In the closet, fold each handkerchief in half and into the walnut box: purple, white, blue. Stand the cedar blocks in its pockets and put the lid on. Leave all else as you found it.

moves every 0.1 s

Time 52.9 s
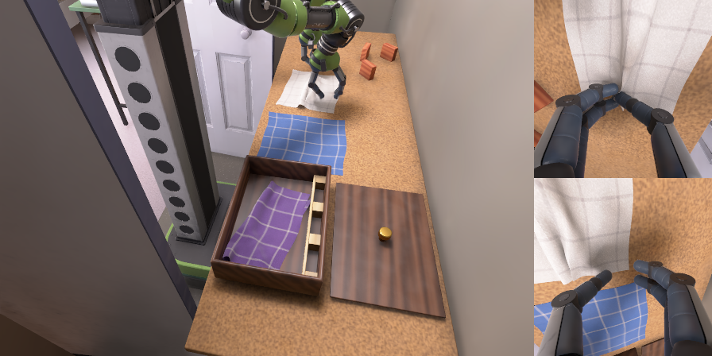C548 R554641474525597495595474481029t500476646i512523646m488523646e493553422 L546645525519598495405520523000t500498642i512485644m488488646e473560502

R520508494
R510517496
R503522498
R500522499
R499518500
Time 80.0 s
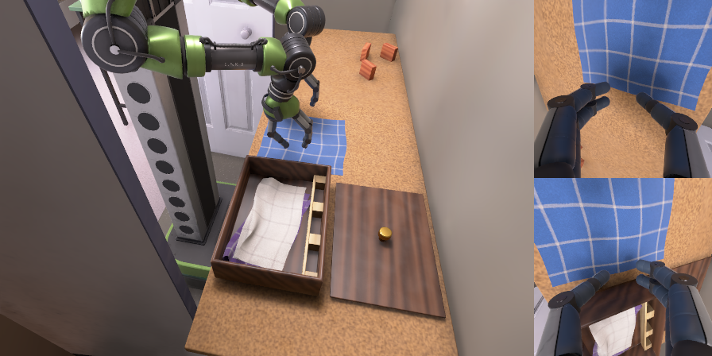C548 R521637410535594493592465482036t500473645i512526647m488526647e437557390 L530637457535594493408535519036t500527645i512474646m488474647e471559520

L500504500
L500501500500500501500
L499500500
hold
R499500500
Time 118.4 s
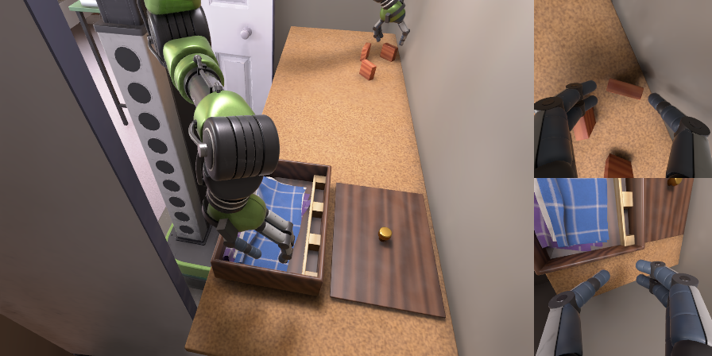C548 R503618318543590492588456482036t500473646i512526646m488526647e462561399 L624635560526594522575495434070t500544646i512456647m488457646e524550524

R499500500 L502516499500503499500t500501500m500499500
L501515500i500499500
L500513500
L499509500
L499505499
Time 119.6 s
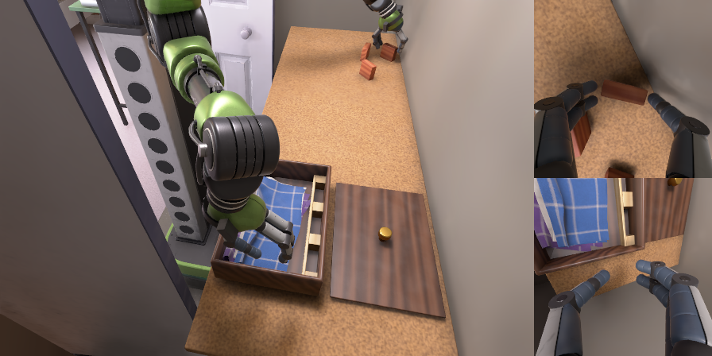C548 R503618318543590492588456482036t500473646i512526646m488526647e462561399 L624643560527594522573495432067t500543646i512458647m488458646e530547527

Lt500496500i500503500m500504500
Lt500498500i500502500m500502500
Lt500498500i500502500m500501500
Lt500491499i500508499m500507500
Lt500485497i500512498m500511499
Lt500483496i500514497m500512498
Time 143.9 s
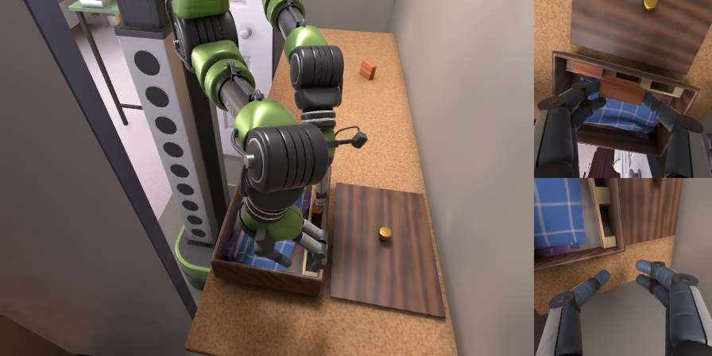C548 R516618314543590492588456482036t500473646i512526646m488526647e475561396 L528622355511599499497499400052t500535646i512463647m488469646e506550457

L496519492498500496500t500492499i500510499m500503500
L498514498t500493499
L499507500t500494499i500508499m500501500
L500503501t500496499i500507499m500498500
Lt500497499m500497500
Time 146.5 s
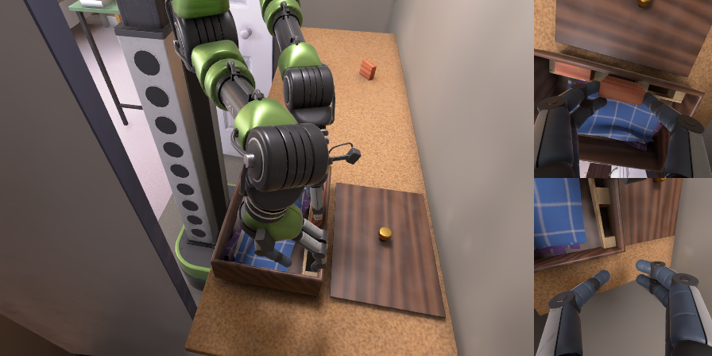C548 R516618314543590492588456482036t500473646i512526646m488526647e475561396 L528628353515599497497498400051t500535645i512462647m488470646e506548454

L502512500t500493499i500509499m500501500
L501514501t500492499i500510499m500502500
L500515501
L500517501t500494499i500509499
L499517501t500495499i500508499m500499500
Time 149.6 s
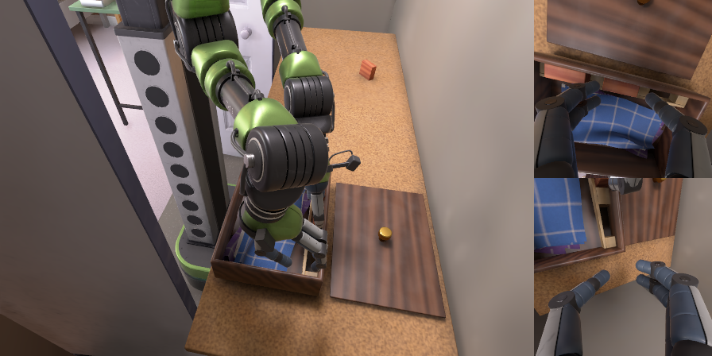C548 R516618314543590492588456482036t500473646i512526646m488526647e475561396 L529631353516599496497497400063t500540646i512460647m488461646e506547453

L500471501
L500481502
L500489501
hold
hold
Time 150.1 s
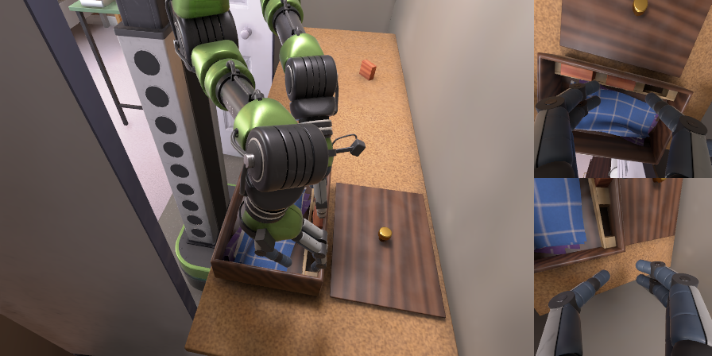C548 R516618314543590492588456482036t500473646i512526646m488526647e475561396 L529623353516599496497497400063t500540646i512460647m488461646e506549455

hold
B500503500
B499513500
B497526500
B496539500
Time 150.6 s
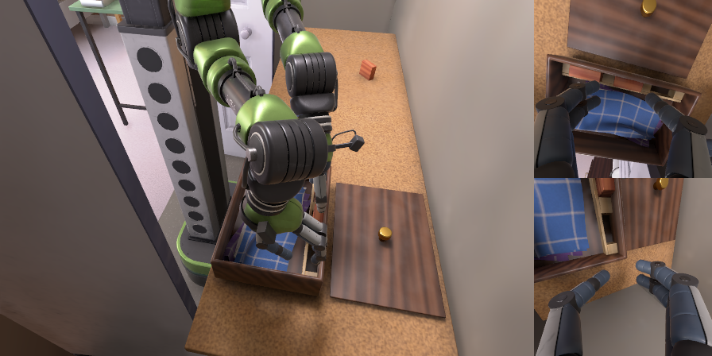C548 R517619320543590493588456482036t500473646i512526646m488526647e475561401 L530624358516599497497497400063t500540646i512460647m488461646e506549461

B495550499
B494559499
B493563500
B494563500
B494559499
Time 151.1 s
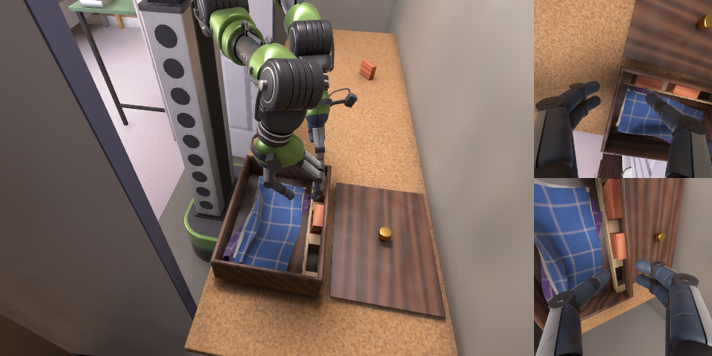C548 R520617354543590492588456482036t500473646i512526646m488526647e478561431 L533623392516599496497496400063t500540646i512460647m488461646e509549491

B495553499
B495544500
B497533500
B498520500
hold
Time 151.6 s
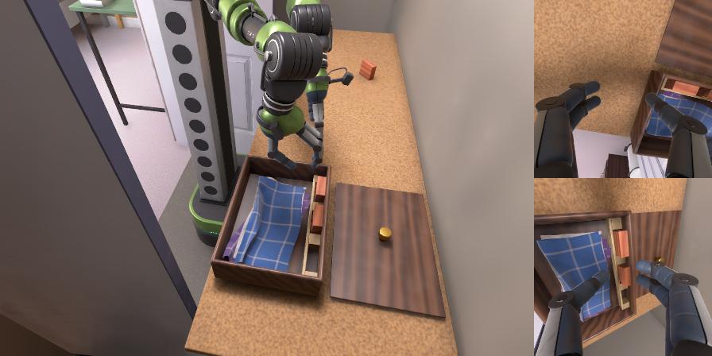C548 R521617372543590491588456482036t500473646i512526646m488526647e480561452 L535623411516599496497496400063t500540646i512460647m488461646e511549512

hold
hold
hold
hold
hold
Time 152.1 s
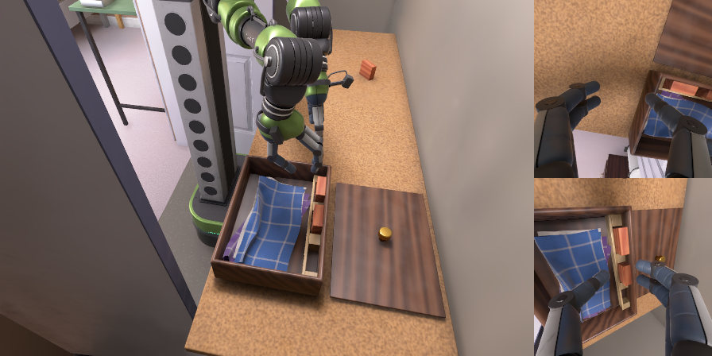C548 R521618370543590492588456482036t500473646i512526646m488526647e480561452 L534623409516599497497497400063t500540646i512460647m488461646e511549512

hold
hold
hold
hold
hold
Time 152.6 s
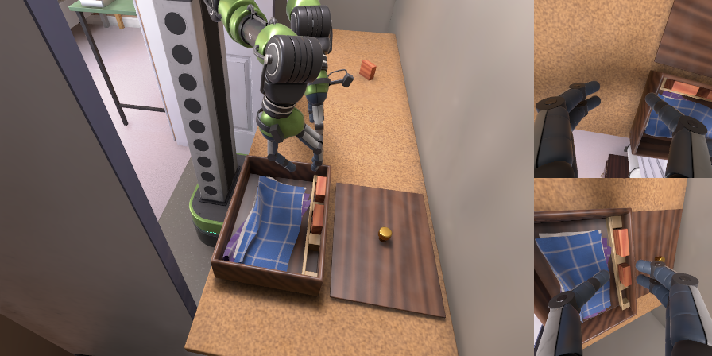C548 R521618370543590492588456482036t500473646i512526646m488526647e480561452 L535623409516599496497497400063t500540646i512460647m488461646e511549512

hold
hold
R502499508499498500500t500493500i500507500m500507500 L503498509500502499500
R506500515498494501500t500485500i500515500m500515500 L507498518501505499500
R512501526496489502500t500481500i500519500m500519500 L513498533501510498500
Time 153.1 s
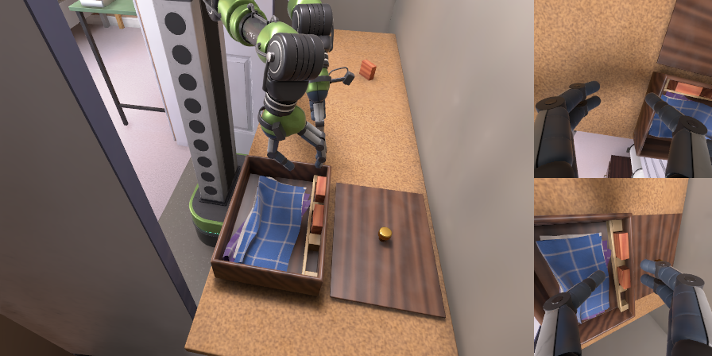C548 R523618373543590492589457486055t500463646i512535646m488535647e479561454 L536623412517599497494498400063t500540646i512460647m488461646e511550514

R517501537494485502500 L519498546502514497500
R522501547493482503500t500493500 L523498558503517497500
R524501552493480503500i500503500 L525497564503519496500
R525502554493478503500 L524497567503520496500
R525502554493478503500 L523498567504520496500
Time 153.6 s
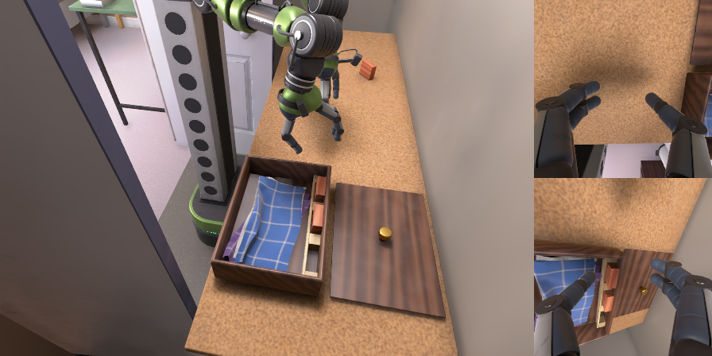C548 R532619393540592495591461515076t500453646i512546646m488546647e470560463 L546622437521598495468502405063t500540646i512460647m488461646e511558535

R525502553493477503500 L522498567504520496500
R525502553493478502500 L521498568505520495500
R525502553493477502500 L519498569505520495500
R525502554493478502500 L518497569505520495500
R525502554493477502500 L517498570505520495500
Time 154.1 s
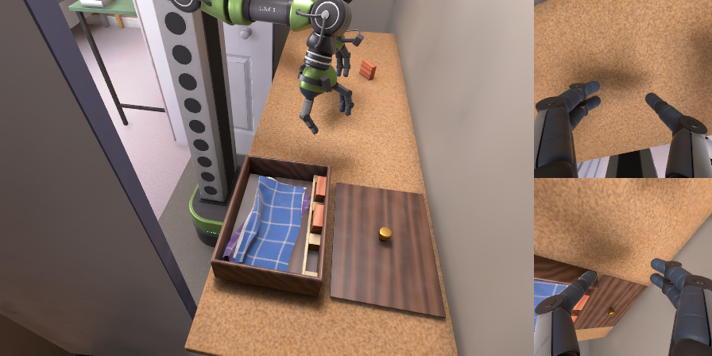C548 R543620415537593497582469548076t500453646i512546646m488546647e459558461 L554621465525597494443510419063t500540646i512460647m488461646e505561554

R525503554494477502500 L517498570506519495500
R525503554494477502500 L516498570506519495500
R526503554495477502500 L515498570506519495500
R526502554495477501500 L514498570507520496500
R526502553495477501500 L513498570507520495500
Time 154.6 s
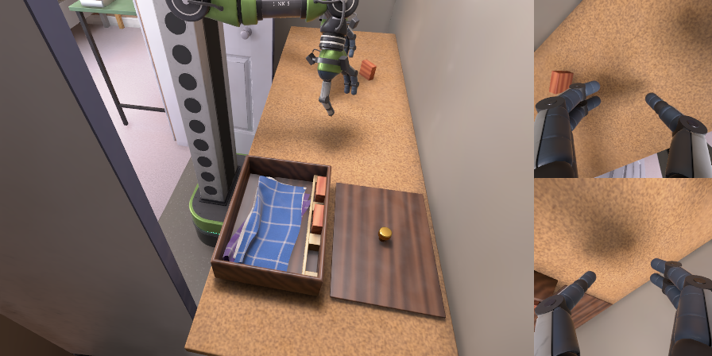C548 R554621438535594500562477575076t500453646i512546646m488546647e459559450 L561620495530595493423520440063t500540646i512460647m488461646e494560566

R525502553495478501500 L512498571507519495500
R526503553495477502500 L511498571507519495500
R526503554495477502500 L511498572508519495500
R526502554495477501500 L510498571508519494500
R525502554495477501500 L509498572509518493500
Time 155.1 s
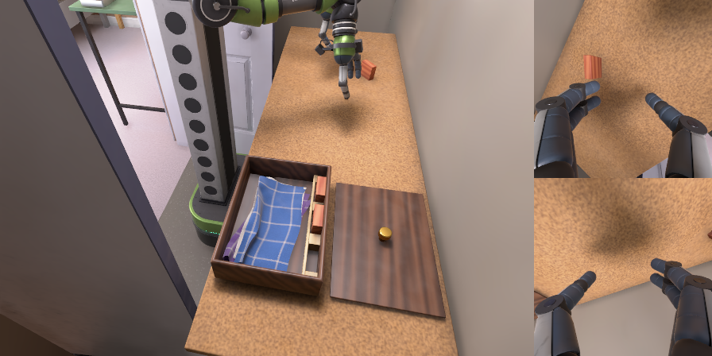C548 R565623461532595503535485593076t500453646i512546646m488546647e471561446 L566619524535593491411530466063t500540646i512460647m488461646e483558567

R525502553495477501500 L507498572509518492500
R525502553495477501500 L506498572509518492500
R526502553495477501500 L504499572509518492500
R526502553496477501500 L503499573509518494500
R526502553496477501500 L501499573510518495500
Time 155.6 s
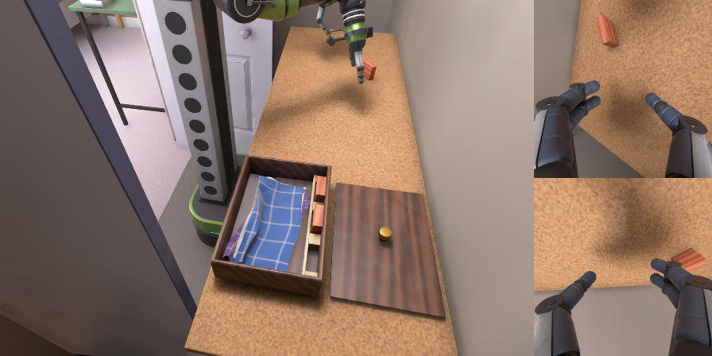C548 R575624481529596505505493600076t500453646i512546646m488546647e486561452 L568618551542590490409541491063t500540646i512460647m488461646e474557558

R525502553496477500500 L500498570510517497500
R525502553496477500500 L499498565510516498500
R525502553496476500500 L498498553509513499500
R525502553496476500500 L498499540507509499500
R525502553497477500500 L499499524505505500500
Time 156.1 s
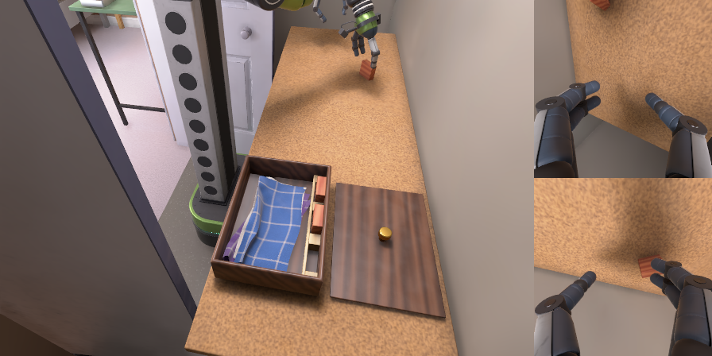C548 R587625506525596509468500595076t500453646i512546646m488546647e499558464 L567618577543590490412544516063t500540646i512460647m488461646e478557549

R524503552497477499500
R522506547497479499500
R518511539498482499500
R512516527499488499500
R507518516499493500500
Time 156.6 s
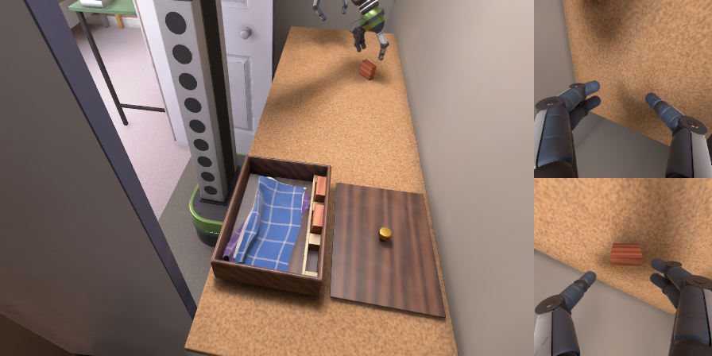C548 R595630524523597511445504583076t500453646i512546646m488546647e510553476 L567618579542590491412543518063t500540646i512460647m488461646e479558548

R502516507500497500500
R500510502
R499505500
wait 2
R499500499
hold
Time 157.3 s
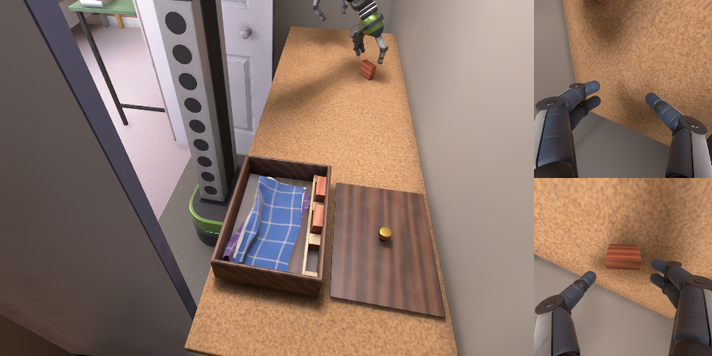C548 R596634525523597512444503582076t500453646i512546646m488546647e513551478 L567618579542590492412543518063t500540646i512460647m488461646e479558548

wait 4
R499499499 L499499498
hold
hold
L499500498
hold
hold
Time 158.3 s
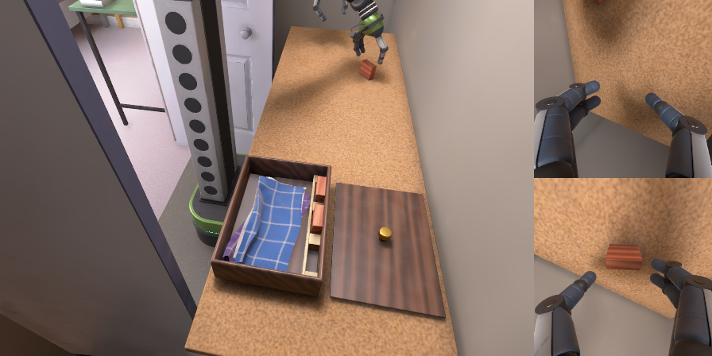C548 R596634525523597512444503582076t500453646i512546646m488546647e513551478 L568618578542590492412543518063t500540646i512460647m488461646e479558549

hold
R499501499500499499500
R498504499
R498510499
R499515499500499500500
R499517499500499500500
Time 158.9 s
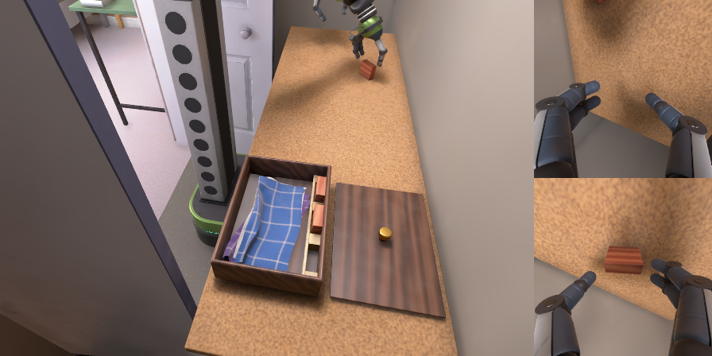C548 R596637525523597512443504582076t500453646i512546646m488546647e513551479 L567618578542590492412543518063t500540646i512460647m488461646e479558549

R499518499500499500500
R499513499
R499509499
hold
hold
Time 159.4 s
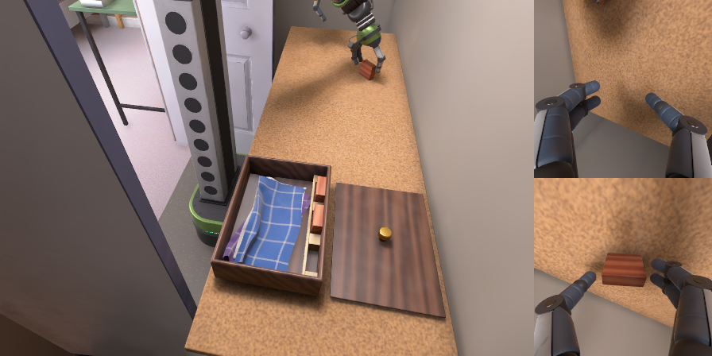C548 R596642524523597512442504581076t500453646i512546646m488546647e516549481 L568618578542590492412543518063t500540646i512460647m488461646e479558549

hold
Rt500504500i500496500m500496500
Rt500511500i500488500m500488500
R499499500t500512500i500488500m500488500
Rt500502500i500498500m500498500
Rt500507498i500494499m500494499
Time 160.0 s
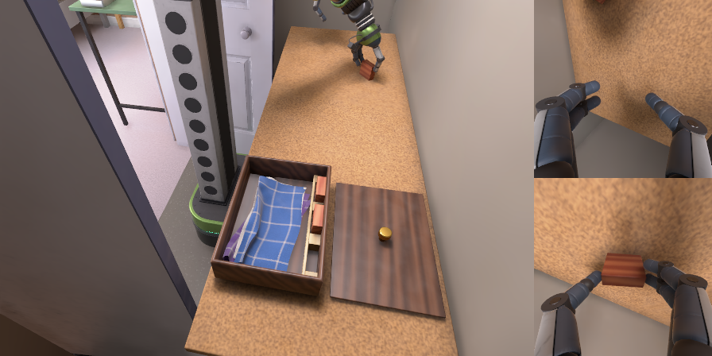C548 R596642525523597512442504581057t500462646i512536647m488537647e516549481 L568618578542590492412543518063t500540646i512460647m488461646e479558549

Rt500513497i500490498m500490498
Rt500518496i500487498m500486498
R499495499t500514498m500485498
R499490499i500494500
R499479499t500508499i500499500m500485498
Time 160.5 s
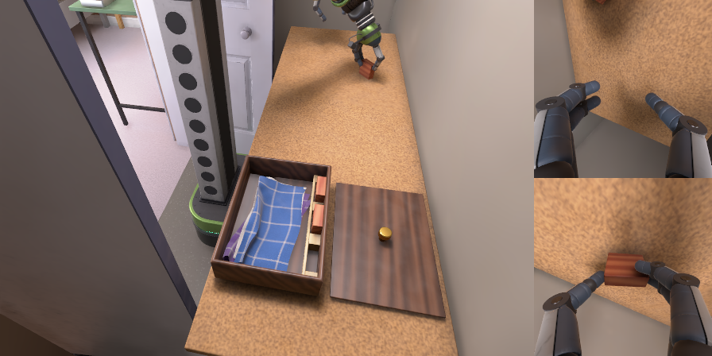C548 R596641525523597512442504581046t500468645i512524645m488539647e515549481 L568618578542590492412543518063t500540646i512460647m488461646e479558549

R499469499t500504500i500503501m500488499
R497461495t500503500i500505501m500490499
R494459488500501500500t500502500i500506501m500491499
R489465475500502500500t500502500m500492499
R484475462500504500500t500501500i500504501m500493499
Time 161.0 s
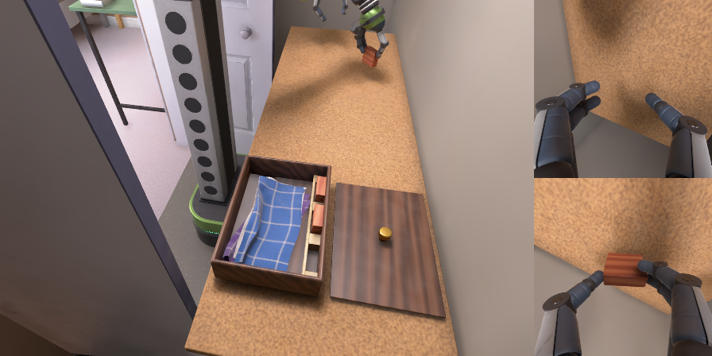C548 R594627521523597512443504582051t500466645i512529646m488538647e508554474 L568618578542590492412543518063t500540646i512460647m488461646e479558549

R480486448500505500500i500502500
R477493440500506500500t500504499i500499500m500491499
R474496435499506500500t500507499i500498500m500490499
R474497435499506500500t500508499i500497500m500489499
R474498435499506500500
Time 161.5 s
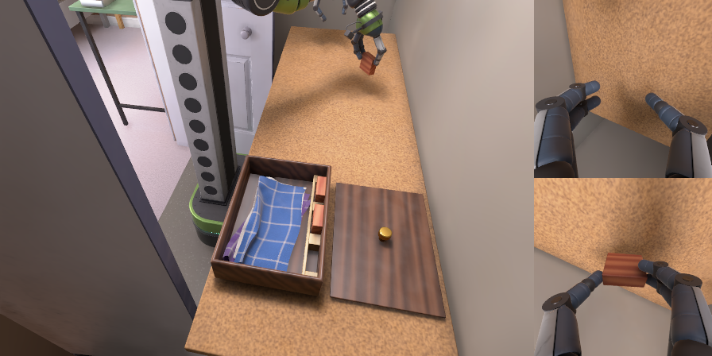C548 R586623497524597510449504586050t500465645i512529646m488537647e493560458 L567618578542590492412543518063t500540646i512460647m488461646e479558549

R474498435500507500500t500506499i500499500m500491499
R474498435500507500500t500504499i500501500m500492499 L499499500
R473498435500507500500t500503499i500502500m500493499
R473498435499506501500t500502500i500503500m500494499
R473498435499506500500t500503500m500493499
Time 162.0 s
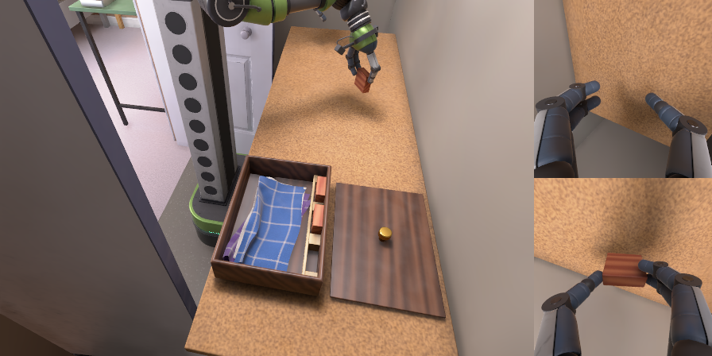C548 R575622470524597508458503590051t500465645i512529646m488537647e475561447 L567618578542590492412543518063t500540646i512460647m488461646e479558549

R474498435499506500500t500505500i500499500m500491499
R474498436499507500500t500508499i500497500m500490499
R474498436499507500500t500509498m500489498
R474498436499507500500t500508499m500491499
R474498435499506500500t500505499i500501500m500492499
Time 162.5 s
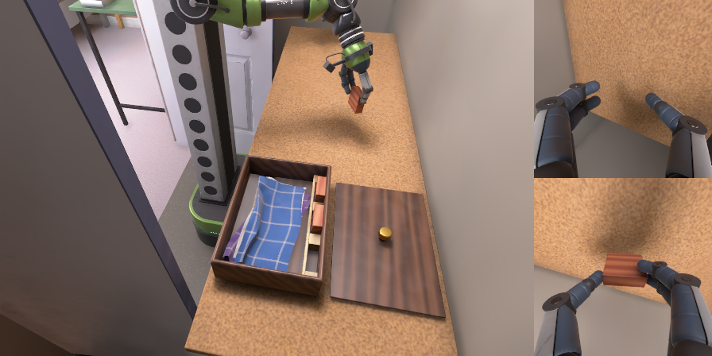C548 R565622442524597505466503594049t500466645i512528646m488537647e460559448 L567618578542590492412543518063t500540646i512460647m488461646e479558549

R474498435499506500500t500503500i500502500m500492499
R474498435499507500500t500502500i500503500m500493499
R475498435499507499500m500494499
R475498435499507500500t500504499i500501500m500492499
R475498435499506500500t500506499i500499500m500491499
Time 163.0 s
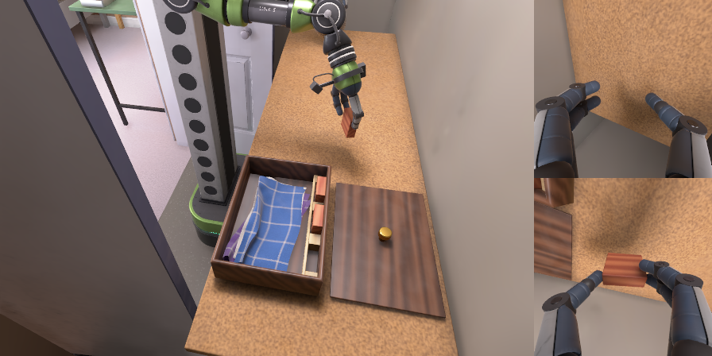C548 R554621415525597504475503597052t500465646i512530646m488537647e455557459 L567618578542590492412543518063t500540646i512460647m488461646e479558549

R475498435499506500500t500507499i500498500m500490499
R475498435499507500500t500507499i500497500
R475498434498507500500i500498500
R475498434498507500500t500506499i500499500m500491499
R474498434499506500500t500504499i500501500m500492499
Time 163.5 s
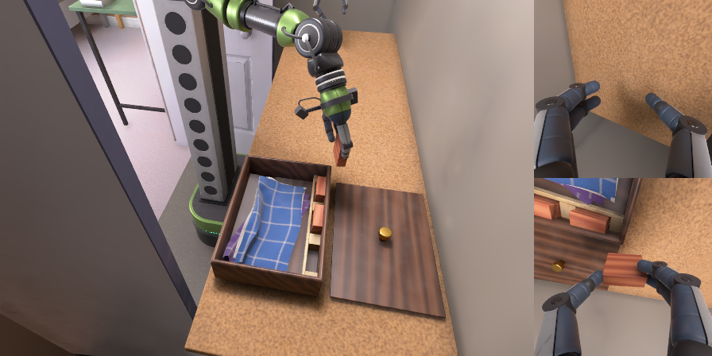C548 R544620387525597501484503599050t500465645i512528646m488537647e466559465 L567618578542590492412543518063t500540646i512460647m488461646e479558549

R474498434499506500500i500502500m500493499
R474498434499506500500t500503500i500503500
R474498434499507500500i500502500
R475497434499507500500t500505500i500499500m500491499
R475497435499507500500t500508499i500498500m500490499
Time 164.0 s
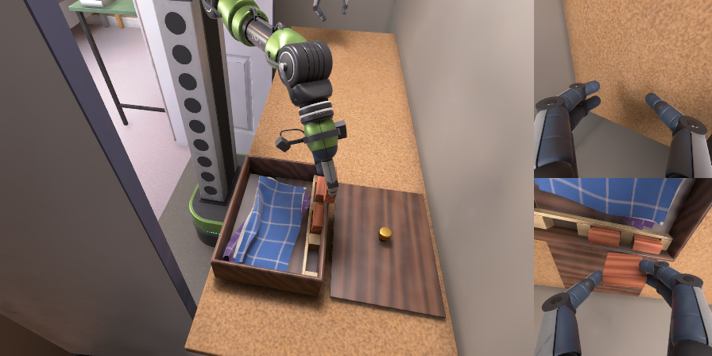C548 R534620359526597498493504600052t500464646i512530646m488537647e479561455 L567618578542590492412543518063t500540646i512460647m488461646e479558549

R475498436499506500500i500497500
R475499438500506500500i500499500m500491499
R478504447500505500500t500505499m500492499
R483510458499505500500t500503499i500502500m500493499
R489517474499503500500i500503500m500494499
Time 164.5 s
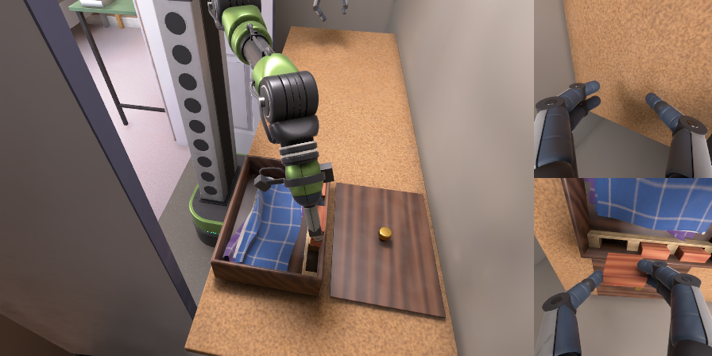C548 R525621335526596496501503600050t500465645i512528646m488537647e485560437 L567618578542590492412543518063t500540646i512460647m488461646e479558549

R495520486t500502500
R498516495t500505500i500501500m500492499
R499511499t500508499i500497500m500490499
Rt500510498i500496499m500489498
Rt500508498
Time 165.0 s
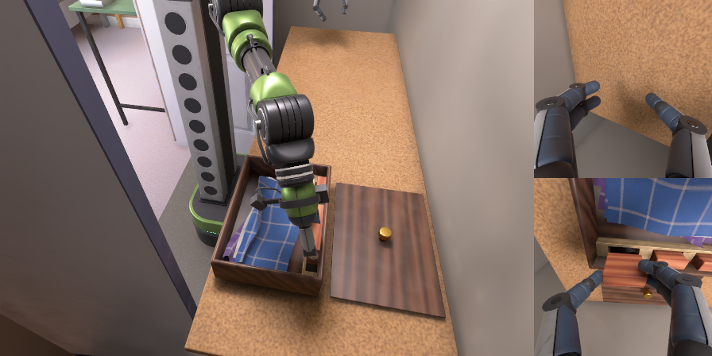C548 R523627331526597495503504600050t500466645i512528646m488537647e486560433 L567618578542590492412543518063t500540646i512460647m488461646e479558549

R500500501t500506499i500499500m500491499
Rt500504500i500502501m500491499
Rt500503500m500492499
Rt500503500i500502500
Ri500502500m500493499
hold
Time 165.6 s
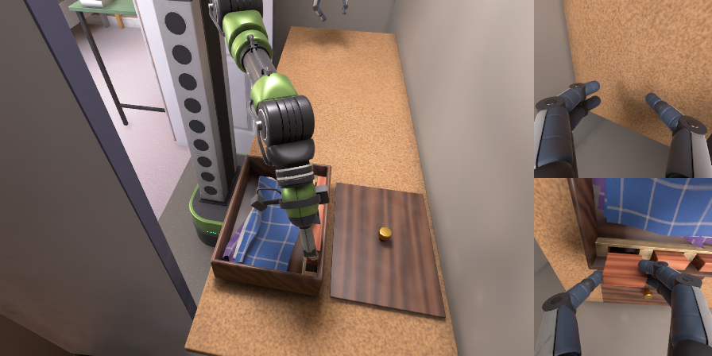C548 R524628331526597495503504600051t500465646i512530646m488537647e486560433 L567618578542590492412543518063t500540646i512460647m488461646e479558549

Rm500492499
Rt500506499i500499500m500491499
R499499501m500490499
hold
R499499503m500492499
Rt500505499
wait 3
R500501500
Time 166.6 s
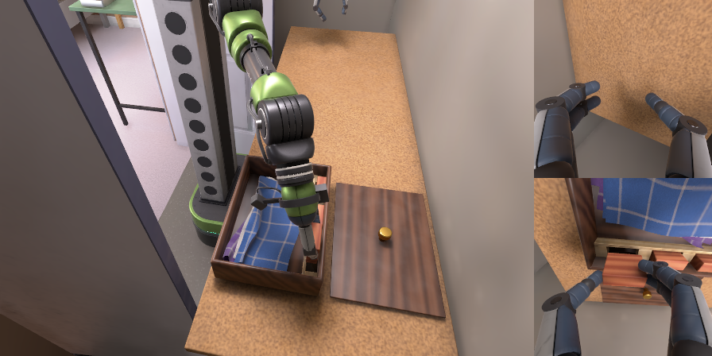C548 R523628331526597495503504600051t500465645i512529646m488537647e486560433 L567618578542590492412543518063t500540646i512460647m488461646e479558549

R501503500
R502506499
R502509499
R501511499
R500513500
